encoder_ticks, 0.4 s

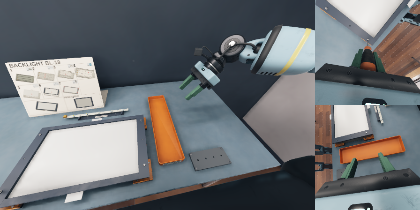R joints 140 53 -115 97 -41 60 119, 516 -195 215, 1 64 -77, 100 0 1, 62. L joints 126 98 -82 123 99 -107 -41, 313 484 200, 0 0 -100, -92 -40 0, 29. Torso joints 429. Base. Head -10 45. Camera 182 -14 491, 70 -13 -70, -18 -98 0
3643,2656,735,3156,1580,2736,3397,62,3478,3168,1117,3450,3180,831,1586,29,429,0,0,2048,1932,2557

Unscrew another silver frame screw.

3640,2656,737,3156,1578,2736,3398,62,3498,3163,1095,3449,3175,833,968,0,429,0,0,2048,1932,2557
